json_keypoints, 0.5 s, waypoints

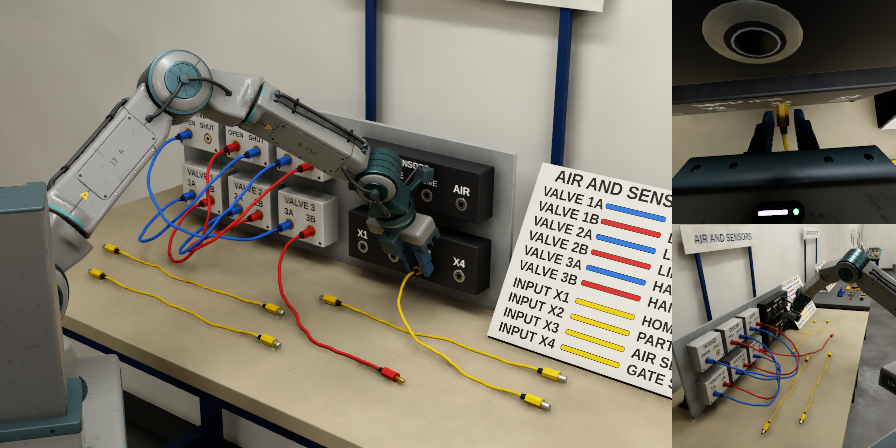R 306 -648 78, 29 -40 -87, -79 -61 1, 25. Base. Camera -1398 -140 847, 91 -19 -36, -21 -98 -1
{"arm": {"points": [270.4, -600.1, 181.7, 323.3, -634.7, 77.3, 287.9, -661.7, 77.8]}, "base": [0.0, 0.0, 0.000]}

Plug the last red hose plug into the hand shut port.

{"arm": {"points": [251.8, -567.9, 211.0, 300.3, -609.2, 106.9, 262.1, -631.9, 107.6]}}
